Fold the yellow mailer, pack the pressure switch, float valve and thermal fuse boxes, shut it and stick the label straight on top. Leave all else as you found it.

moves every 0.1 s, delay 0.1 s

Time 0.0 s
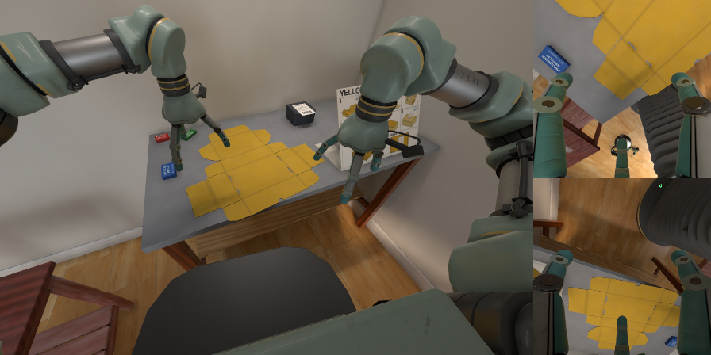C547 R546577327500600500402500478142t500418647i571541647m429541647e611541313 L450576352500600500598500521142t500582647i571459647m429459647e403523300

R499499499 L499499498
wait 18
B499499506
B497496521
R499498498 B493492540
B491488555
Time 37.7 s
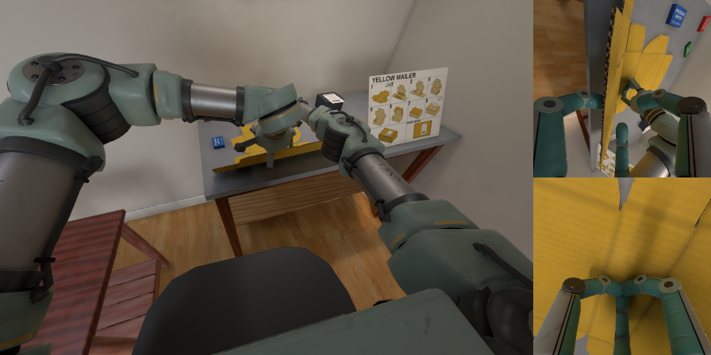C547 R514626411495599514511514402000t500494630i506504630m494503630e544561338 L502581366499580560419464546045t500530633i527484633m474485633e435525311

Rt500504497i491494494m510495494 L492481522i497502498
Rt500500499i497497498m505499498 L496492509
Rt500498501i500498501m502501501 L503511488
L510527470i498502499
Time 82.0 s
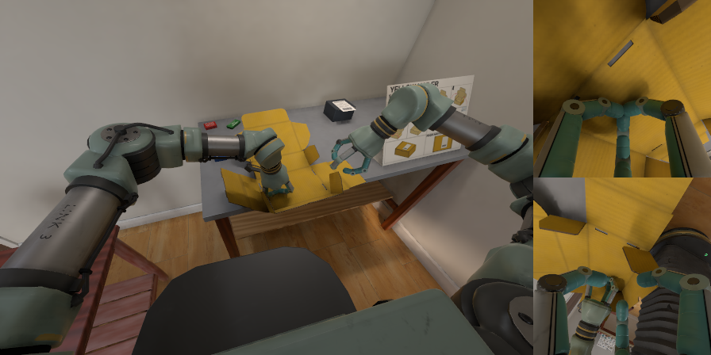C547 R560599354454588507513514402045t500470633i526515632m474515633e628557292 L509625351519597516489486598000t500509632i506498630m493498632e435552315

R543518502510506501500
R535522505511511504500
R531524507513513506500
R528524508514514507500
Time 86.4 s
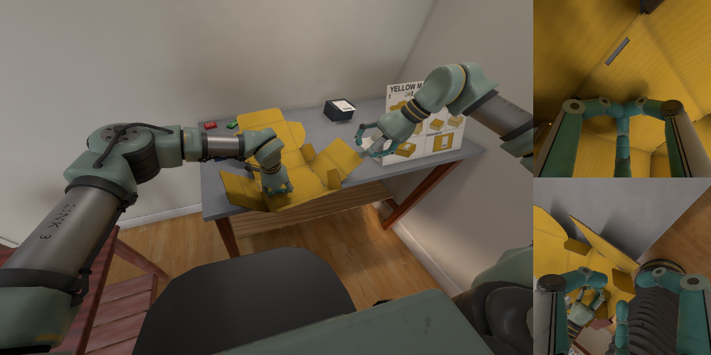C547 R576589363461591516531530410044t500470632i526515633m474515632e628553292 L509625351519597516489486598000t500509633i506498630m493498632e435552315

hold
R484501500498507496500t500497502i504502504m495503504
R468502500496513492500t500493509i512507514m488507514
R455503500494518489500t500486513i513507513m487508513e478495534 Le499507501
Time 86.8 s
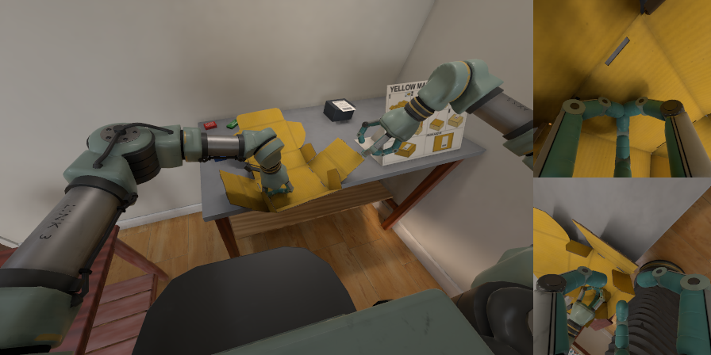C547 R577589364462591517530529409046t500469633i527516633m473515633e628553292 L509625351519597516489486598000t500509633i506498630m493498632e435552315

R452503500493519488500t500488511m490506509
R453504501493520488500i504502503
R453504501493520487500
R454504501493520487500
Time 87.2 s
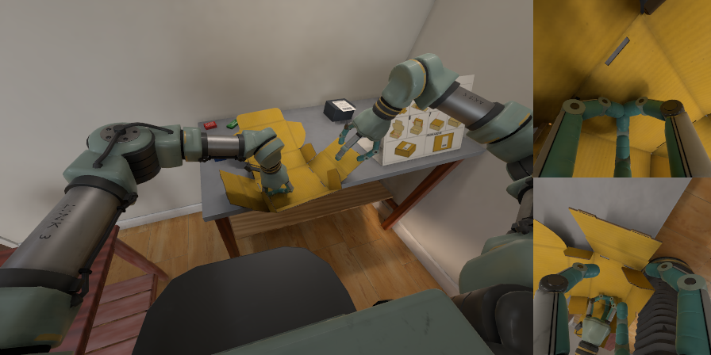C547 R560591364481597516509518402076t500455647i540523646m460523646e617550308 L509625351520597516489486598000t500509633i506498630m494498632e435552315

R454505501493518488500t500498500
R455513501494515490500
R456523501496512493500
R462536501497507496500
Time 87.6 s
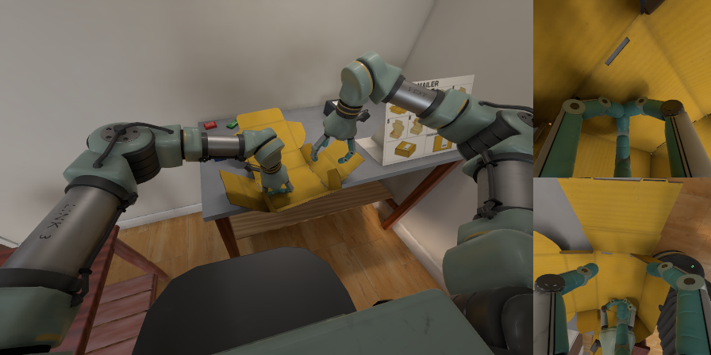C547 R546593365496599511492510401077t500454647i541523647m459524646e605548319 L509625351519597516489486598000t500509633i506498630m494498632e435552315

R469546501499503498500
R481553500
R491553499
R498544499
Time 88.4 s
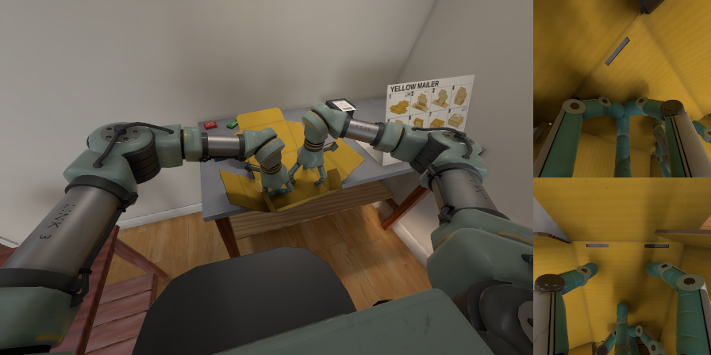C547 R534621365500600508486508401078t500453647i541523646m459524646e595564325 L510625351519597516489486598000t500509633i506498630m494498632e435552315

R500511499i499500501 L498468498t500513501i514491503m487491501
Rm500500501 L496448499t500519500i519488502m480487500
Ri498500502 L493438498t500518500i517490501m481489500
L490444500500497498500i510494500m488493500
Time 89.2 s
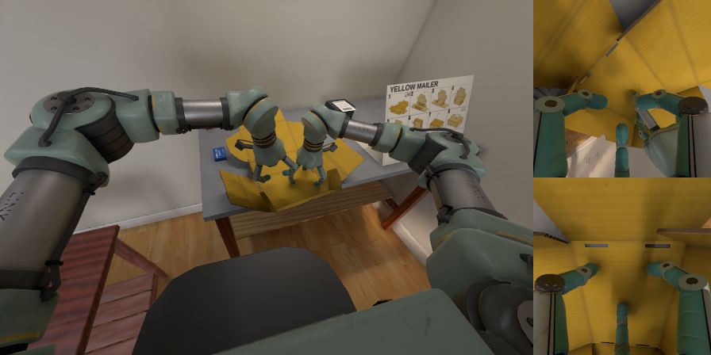C547 R534621366500600507486507401078t500453647i542523646m460523646e594564326 L505600352523596517482487597045t500530633i526485633m473484633e428537313

Ri496500502 L477501520497481489500
L477500519497481489500
L477501519497480489500
L477500519497480489500
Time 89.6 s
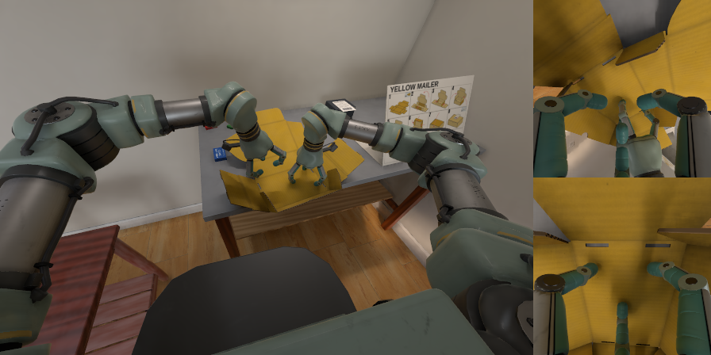C547 R534621366500600507486507401078t500453647i542523646m460523646e595564326 L498600359530593519459495591045t500530633i527485633m474485633e420541312

Ri495500502 L478500519496480489500
Rm499500501 L478500519497481489500
L478501519497481489500
L477501519497480490500
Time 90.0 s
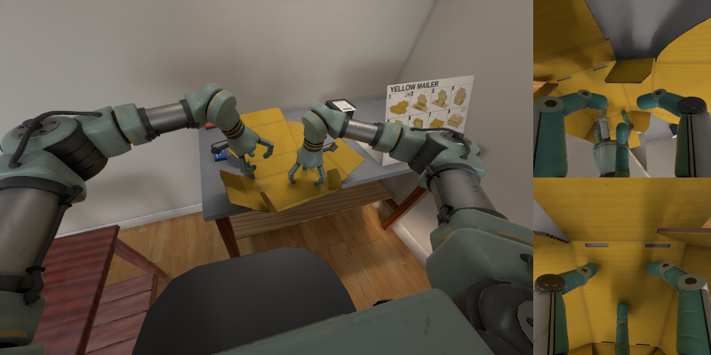C547 R534621366500600507486507401078t500453647i541523646m460523647e595564326 L490600367538589524436507577045t500530633i527485633m474485633e411548309

Ri495501502 L478501519496480490500
Ri494501502m499500501 L478500519496480490500
L478500519497481489500
L478500519497481489500
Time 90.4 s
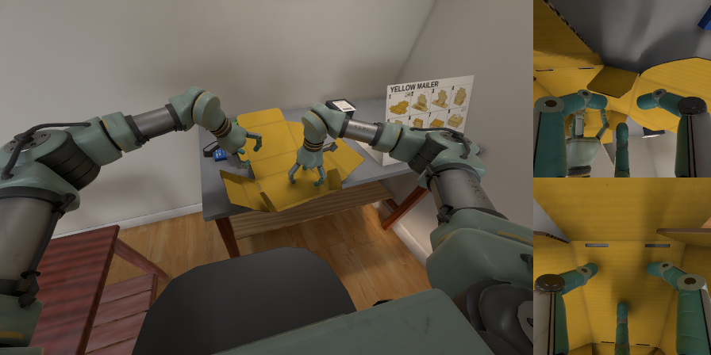C547 R535621366501600507486507401078t500453647i541523647m460523647e595563326 L482600374543585530422519559045t500530633i527485633m474485633e406552307

L478501519497481489500
Rm499500501 L478501519497480489500
L478501519497480489500
Ri494501501 L478500519497480490500
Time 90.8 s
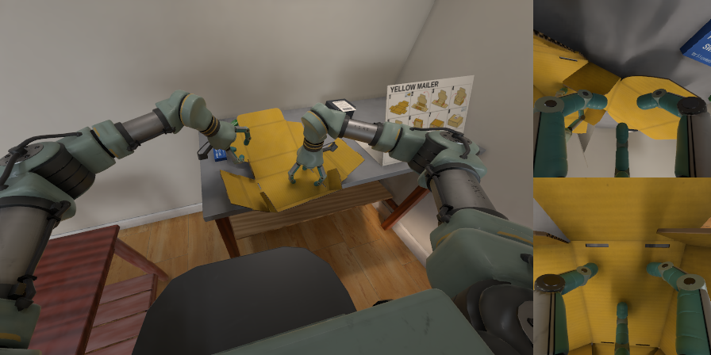C547 R535621366501600507486507401078t500453647i541523647m460523647e595563326 L475601381546581537413532539045t500530633i527485633m474485633e402557305

L478500519497480490500
Ri493501501 L479500519497480490500
L480501518497481490500
L486501512498487492500
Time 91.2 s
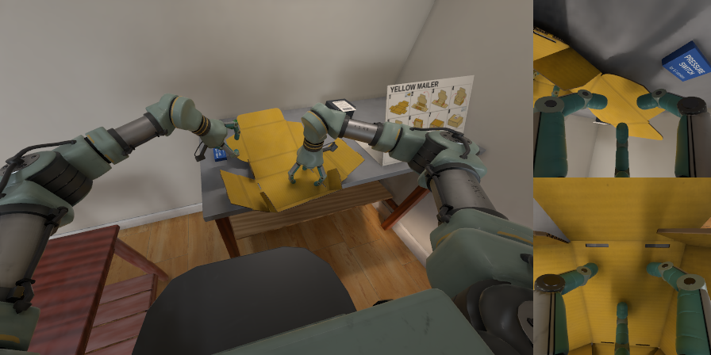C547 R535621366501600507486507401078t500453647i541523647m460523647e595563326 L467601388546577545411544516045t500530633i527485633m474485633e400561304

hold
Rm498500501 L498499501
hold
hold
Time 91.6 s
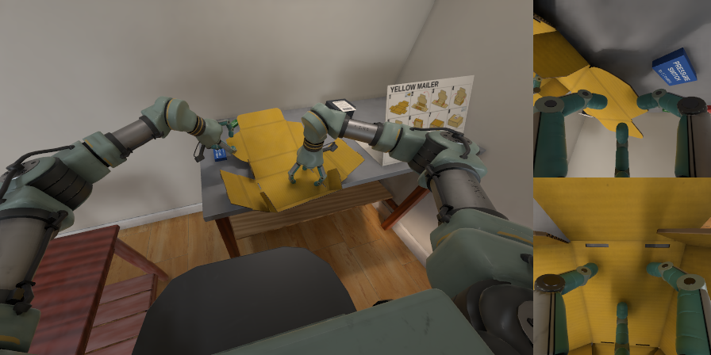C547 R535621366501600507486507401078t500453647i541523647m460523647e595563326 L464601390546575548413549508045t500530633i527485633m474485633e399562303

Ri493501501 L500508504
L500517508
Ri492501501 L499526511
L500525512
L506517511
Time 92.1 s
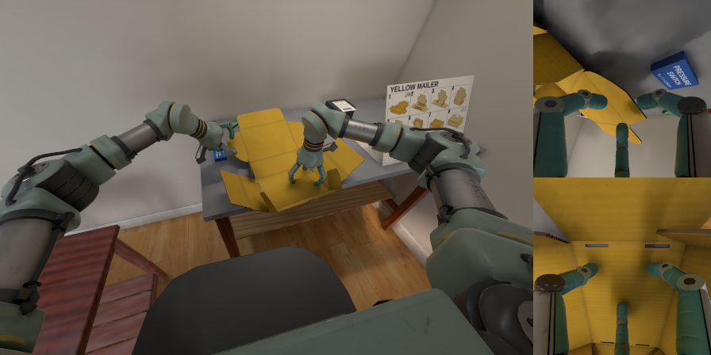C547 R535621366501600507486507401078t500453647i541523647m459523647e595563326 L464606393546575548413549508045t500530633i527485633m474485633e401564304

L513508509
L518501508
L518498506501501501500
Rm499499501 L514491500503507504500
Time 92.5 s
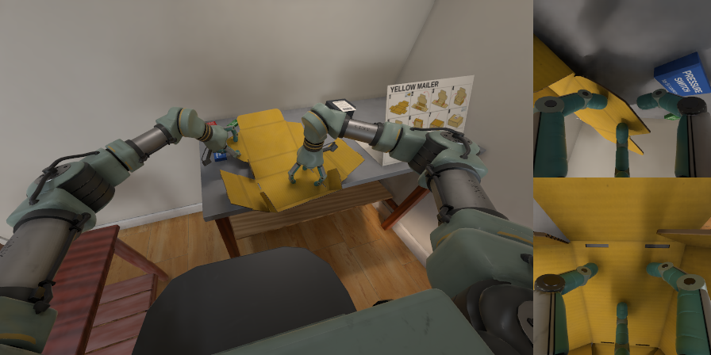C547 R535621366501600507486507401078t500453647i541523647m459523647e595563326 L468610396546575547413549508045t500530633i527485633m474485633e407567306

L508483492505513507500
L505476486507518509500
L503475484508520510500
L504475484508521510500
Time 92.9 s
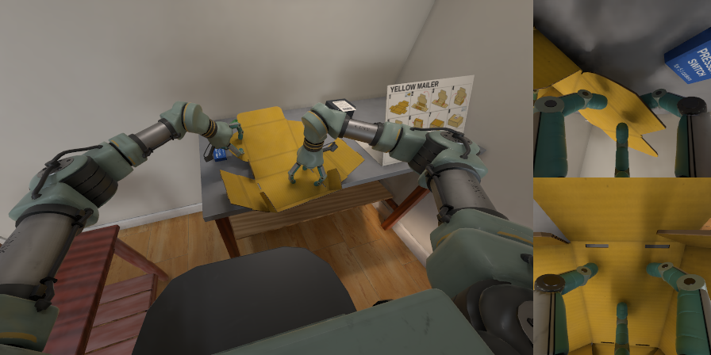C547 R535621366501600507486507401078t500453647i541523647m459523647e595563326 L472605394547576545412541524045t500530633i527485633m474485633e407562307

Rm500499501 L504476483507521510500
Ri492500501 L504476482506521509500
L504477481505521509500
L504477480505522508500
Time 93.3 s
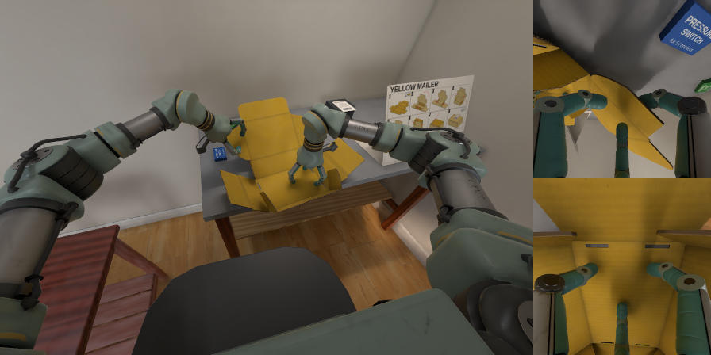C547 R535621366501600507486507401078t500453647i541523647m459523647e595563326 L473597388549578540417527549045t500530633i527485633m474485633e404556306

L505478480505522508500t500500499
L506478480505522507500
L506479482505522507500
L507479484504522507500
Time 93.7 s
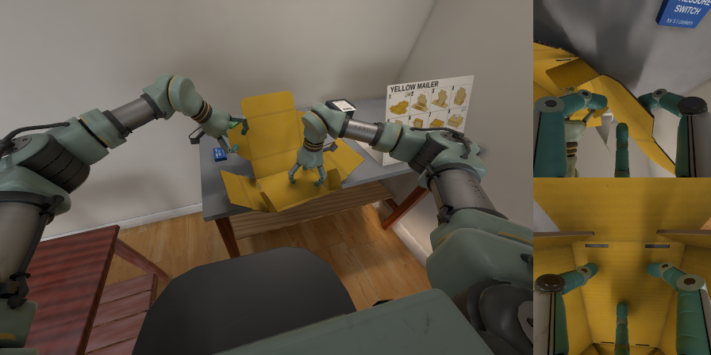C547 R535621366501600507486507401078t500453647i541523647m459523647e595563326 L475589381551580532431516571045t500531632i527485633m474485633e403549306

L510479486504522507500t500499500
Ri492500500 L517478489504521508500
L524477492504520509500t500501501i496502500m504502500
L529476497504516509500i495502500
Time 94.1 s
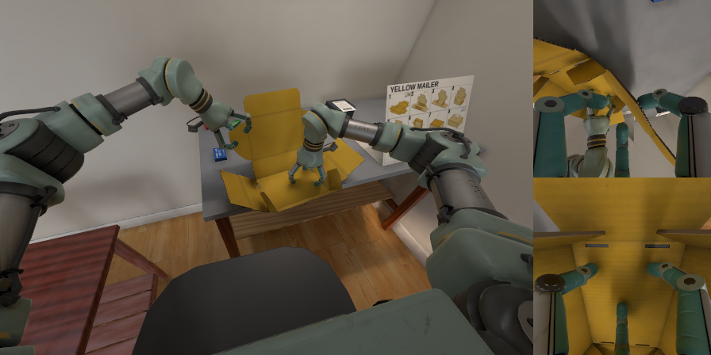C547 R535621366501600507486507401078t500453647i541523646m459523647e595563326 L479582376551583523451506587045t500531633i527485633m474485633e408542308

Rm500500501 L531475500503512507500i498501500m502501500
Ri491500501 L530475504501506506500t500495498i495503497m505503497
L529474506499503504500t500489495i489506492m511507492
L530476506499500504500t500484492i482510487m518510487
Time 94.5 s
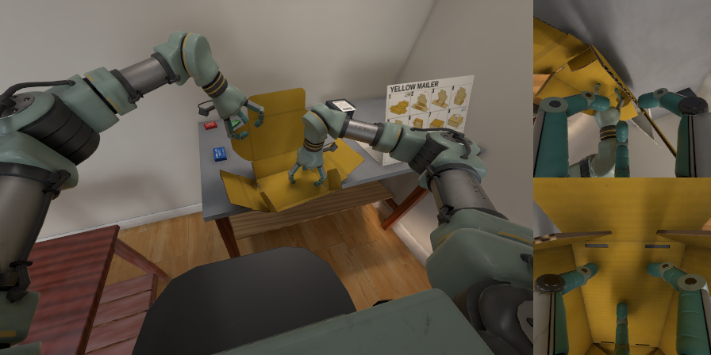C547 R535621366500600507486507401078t500453647i541523646m459523646e595564326 L489574376546587518463500593037t500530633i522488631m479488631e421534311

L532478506499500504500t500486493i484509489m516509489
L534483504499500504500t500492496i491505494m509505494
Rm501499501 L533488503499500504500t500496499i496502499m504502499
L524493500t500490498i489505497m510505498
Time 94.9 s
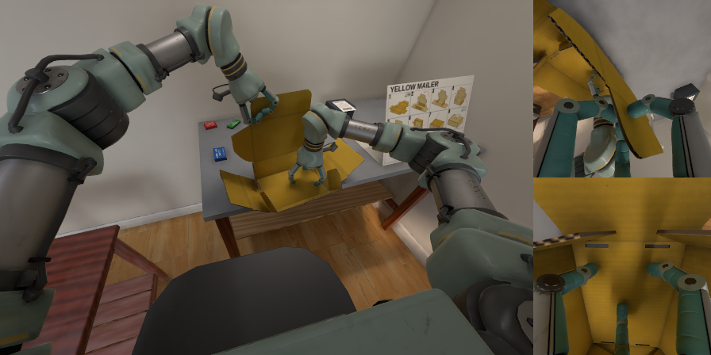C547 R535621366500600507486507401078t500453647i541523646m459523646e595564326 L500567378542589517463500593005t500515626i508496622m493497621e438528312

Ri491500501 L512497498t500489497i488506496m512506497
L502499497t500489496i486507493m513507494
Rm502501501 L500501496t500487493i484508489m515508490
L500502496499500500500t500485491i483509487m516509487
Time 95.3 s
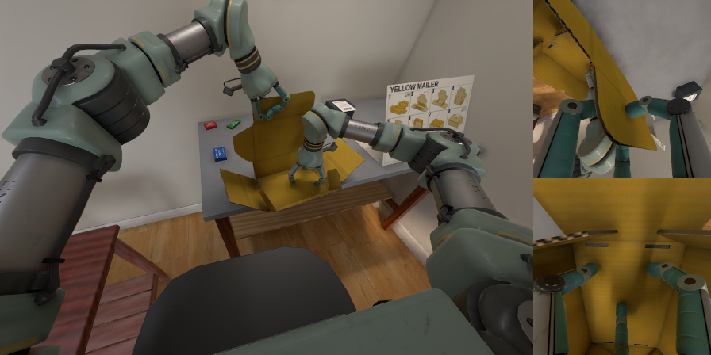C547 R535621366500600507486507401077t500453647i541523646m459522646e595564326 L505565378541590517463499593003t500513629i507497626m494497626e441527312

L500503496m517509487
Lt500484489i482509485
Rm502502501 Lm517510485
L499504499
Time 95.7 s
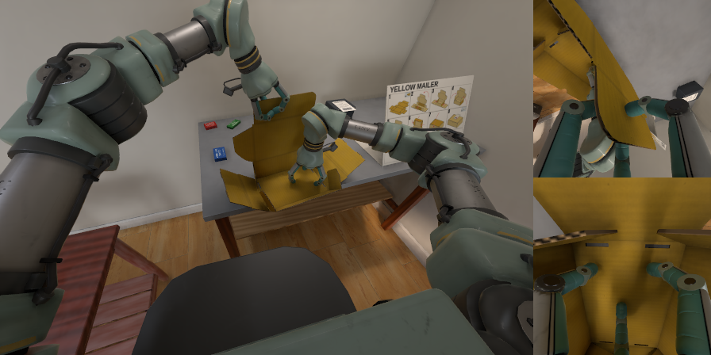C547 R535621366500600507486507401077t500453647i541523646m459522647e595564326 L505565376541590516463500593002t500512630i507497628m494497628e440526312

Li482510484
hold
Rm502503501
Lt500484488
Ri490501501
hold
Rm502503501 L500504499
L501504495
L503504490
L505504486
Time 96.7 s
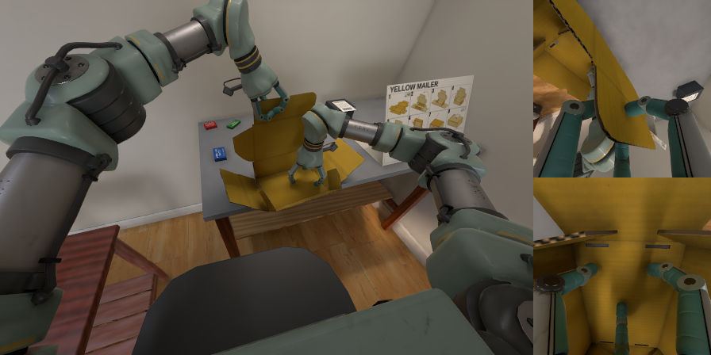C547 R535621366500600507486507401078t500453647i541524646m459523647e594563326 L505565376541590516463500593001t500512631i506497629m494497628e440526311

Ri490500501 L505504484m517510484
Rm503503501 L506505484
L505505485
Rm503504501 L503505490
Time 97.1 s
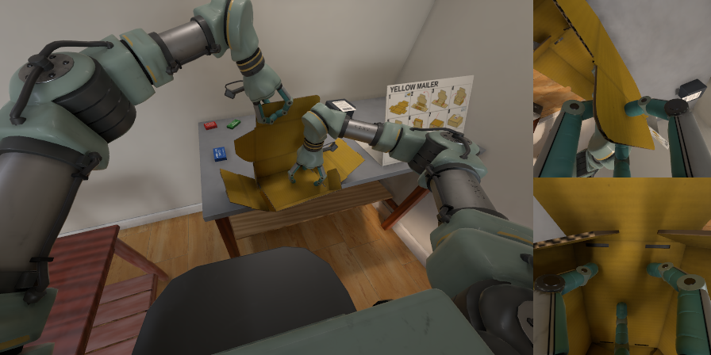C547 R535621366501600507486507401078t500453647i540524647m459523647e594564326 L507565371540590517463499593002t500512631i506497629m495496628e435526311

L501504494
L500504498
hold
hold
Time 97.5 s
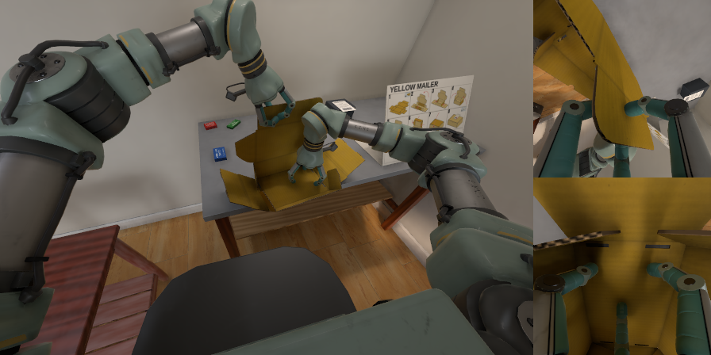C547 R535621366501600507486507401078t500453647i541524647m459523647e594563326 L508565369541590517463499593002t500512631i506496629m495496629e434526311

R501492497502499501500t500492500i498504502m495509500
R502472497502496502500t500483500i508510502m485514500
R506451495504491504500t500479500i519516501m475519498
R511437493506485505500t500483500i521509499m482508499
R519439491507481506500i515504498m491501499
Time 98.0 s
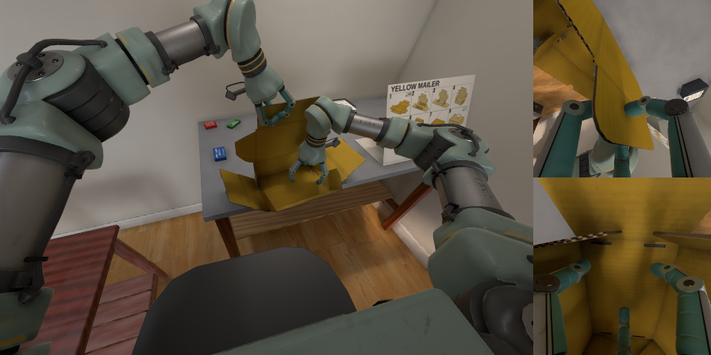C547 R536611364498600509492509401114t500435647i551535649m443538647e599557323 L508565368541590516463500593002t500512631i506496629m495496629e434525310

R528448491507479507500i507499498m499496500
R542465493506479507500
R555481495506479507500
R563490496506479507500
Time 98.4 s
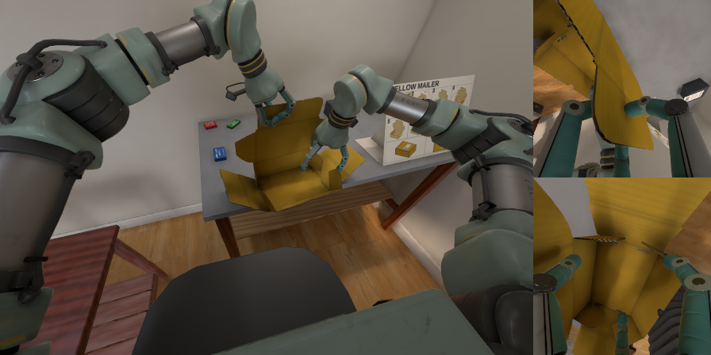C547 R546595362487598516515518403126t500429647i561535647m438536646e613551312 L508565368541590517463500593002t500512631i506496629m495496629e434525310

R566493496506479507500
R566493495506479507500
R565494495506479506500
R564497497506480506500
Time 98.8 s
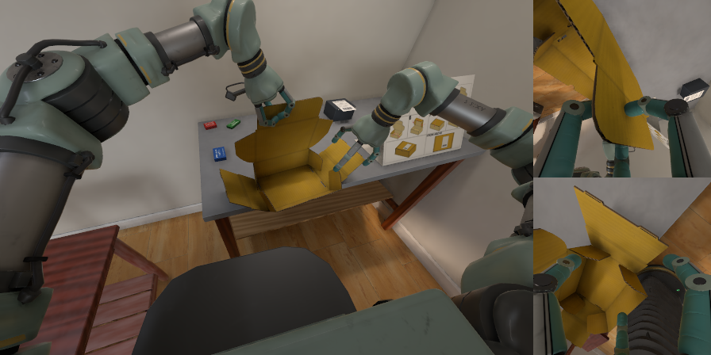C547 R569592361474595518537527411126t500429647i561535647m438536646e627552294 L508565368540590517463500593002t500512631i506496629m495496629e434525310

R561502500505483505500
R556517506504489504500
R547532510502494501500
R526544508
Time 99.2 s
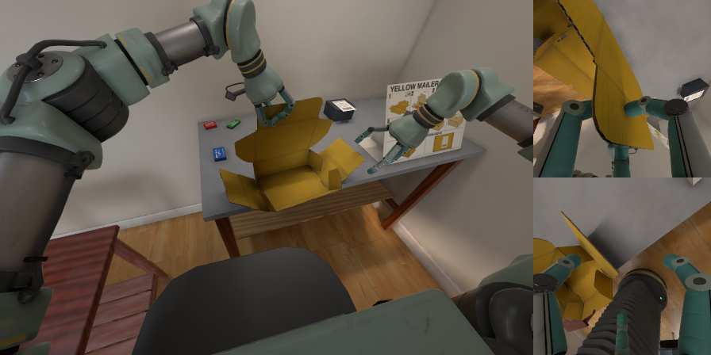C547 R587593361465592518550534421126t500429647i561535647m438536646e632552286 L507565368540590517463500593002t500512631i506496629m495496629e434525310

R506546501
R494533497
hold
hold
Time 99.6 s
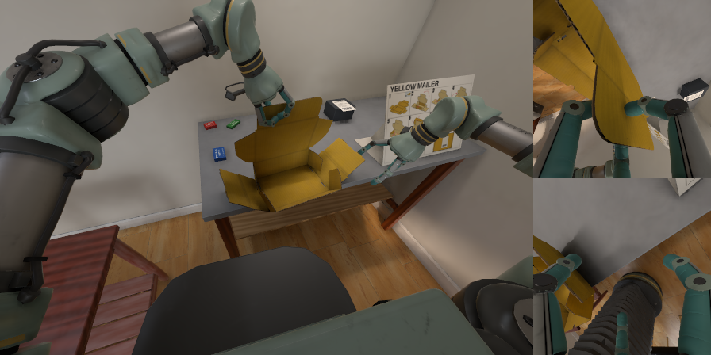C547 R593609363465592518552534422126t500429647i561535647m438536646e632555284 L507565368541590517463500593002t500512631i506496629m495496629e434525310

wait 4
R499498499
hold
hold
R490497495505500502500
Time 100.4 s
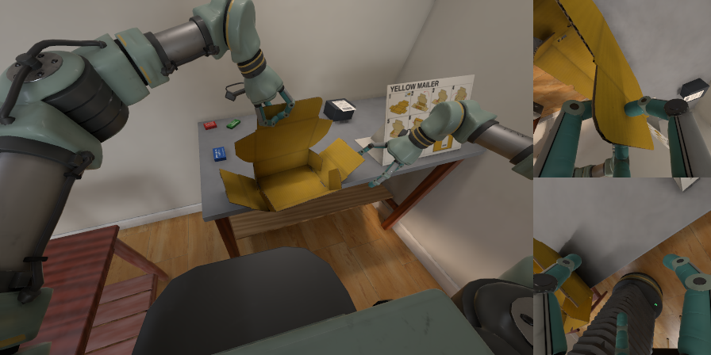C547 R593609362465592518552535422126t500429647i561535647m438536646e632555284 L507565368541590517463500593002t500512631i506496629m495496629e434525310

R481495491510500504500
R473493486513500505500
R471493485514500506500
R470493486513501505500
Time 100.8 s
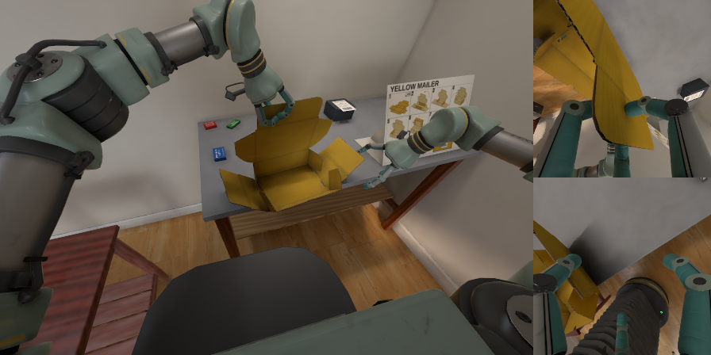C547 R586608360462588528551545426126t500429647i561535647m438536646e634554279 L507565368541590517463500593002t500512631i506496629m495496629e434525310

R470494487512501504500
R469494488511501502500
R469495489510501501500
R468495490509502501500
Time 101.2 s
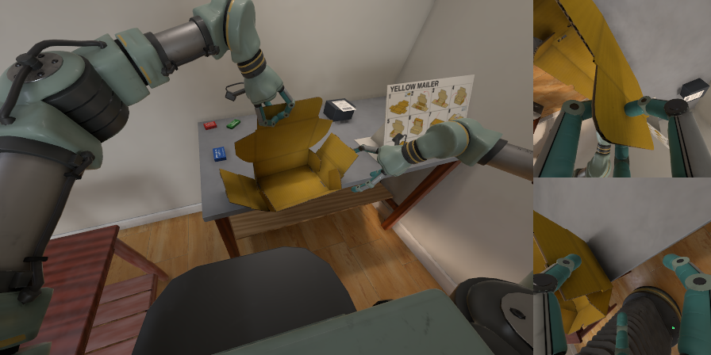C547 R574606356459581542548558434126t500429647i561535647m438536646e637553272 L507565368541590517463500593002t500512631i506496629m495496629e434525310

R469495492508502500500t500500499
R468495496506503498500
R467496500503503496500
R466496504501504495500t500499500
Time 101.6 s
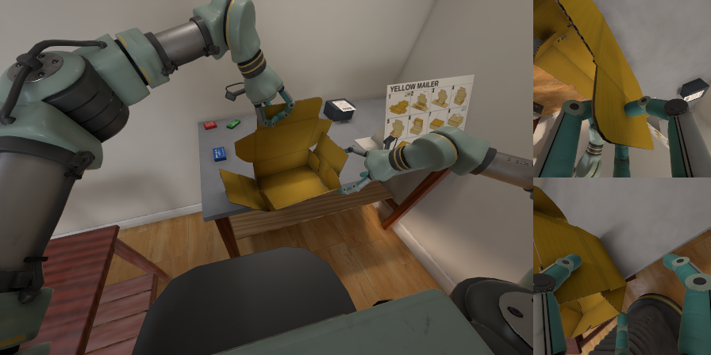C547 R565605355461578549546562437126t500430646i561535647m439536646e636553274 L507565368540590517463500593002t500512631i506496629m495496629e434525310

R467497506499504494500m500499500
R468497508497504492500e478506547
R469498509494505489500e472504553
R470499507490505487500
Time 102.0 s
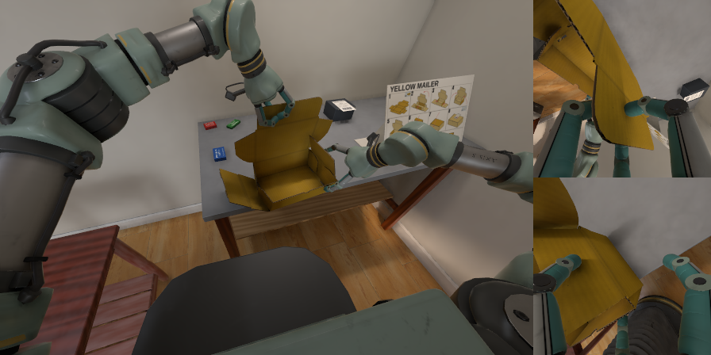C547 R554604357469582549548558434126t500429646i561535647m438537646e631557286 L507565368540590517463500593002t500512631i506496629m495496629e434525310

R472500504488504486500m500496501
R480500501490503489500 Lm517511483
Rm500495501
Rt500500501m501494501
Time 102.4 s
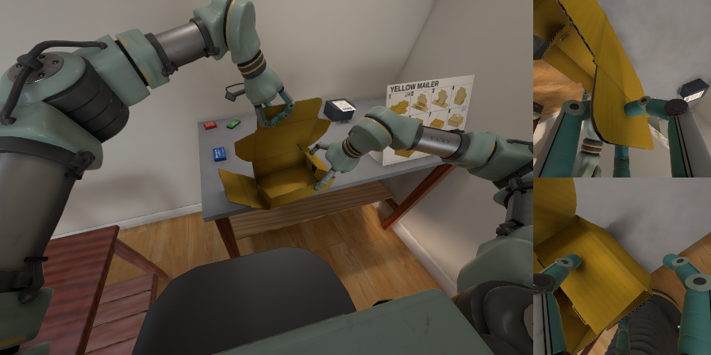C547 R547605358484590540551542425128t500429646i561535647m438538646e619556305 L507565368540590517463500593002t500512631i506496629m495496629e434526310

Rm501494501
Rm501493501
hold
R496503502494498497500t500501500
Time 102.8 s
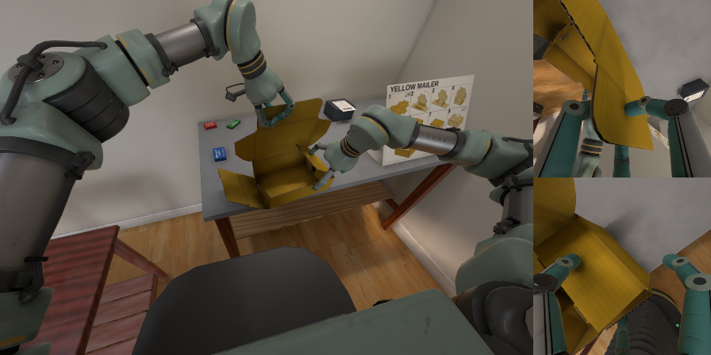C547 R547605358485591540551542425127t500428647i561535647m438537647e619556305 L507565368540590517463500593002t500512631i506496629m495496629e434526310

R493507504488497494500m500495501
R492509504489497495500t500505501i495497501m505496501
R494508502495499498500t500508501i490494502m510494502
R496507499501500501500t500509501i489494502m512493502 L500503496
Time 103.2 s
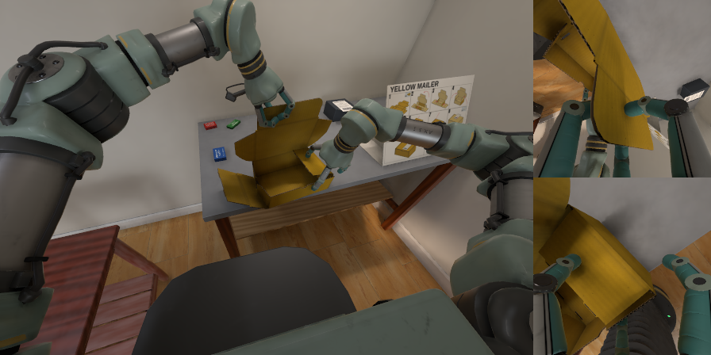C547 R545607359488595530555532423124t500430647i559534647m439536647e615556310 L508565368540590517463500593002t500512631i506496629m495496629e434526310

R498506498503501502500t500506501i493496501m509494502 L502503493
R498507498504501502500t500503500i499500499m504496500 L503504490
R499507499504502502500t500501500i503502499m500498500 L503504490
R499506499t500499500i505503499m498498500 L503504490
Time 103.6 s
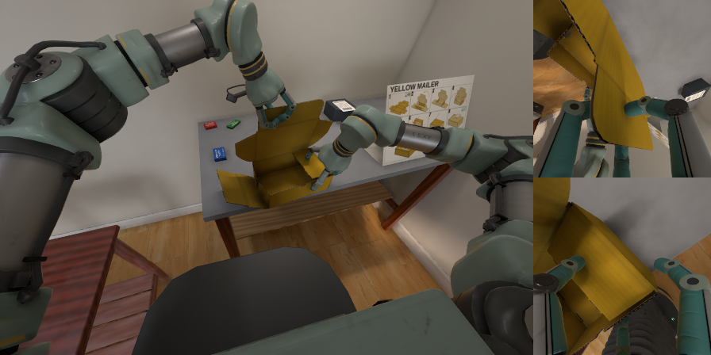C547 R544609359486593534553536424111t500434647i551530648m446534648e616557309 L508566366540590517463499593002t500512631i506496629m495496629e433526310

Ri505503499m497498500 L503504490
Rt500498500m498499500
Ri503502500m498499500 L501503495
Ri502501500m498499500
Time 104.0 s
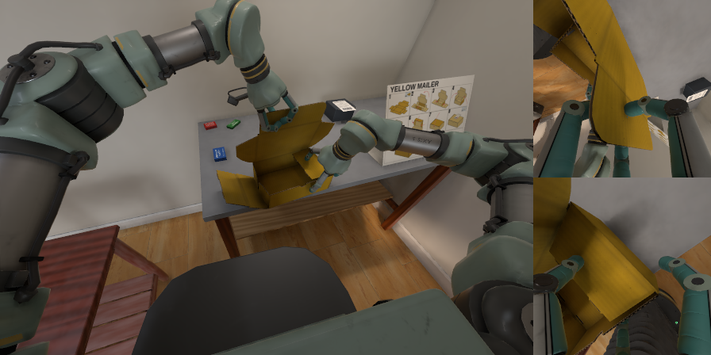C547 R544610359485592536552538424117t500432647i556533647m443535647e616558309 L509566364540590517463499593002t500512631i506496629m495496629e432526310

hold
Rt500499500i501500500m498499500 L500502498
hold
R499500500
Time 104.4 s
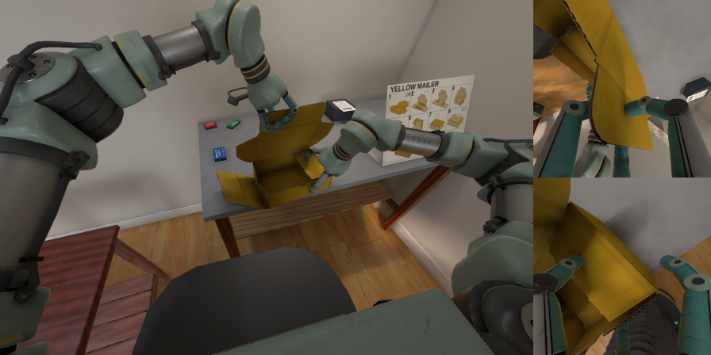C547 R544610359485592536552538424121t500431647i558533647m441536647e616558308 L509566364540590517463499593002t500512631i506496629m495496629e432526310

hold
hold
R496502501495500497500
R494505502490499495500
R493507502485499493500
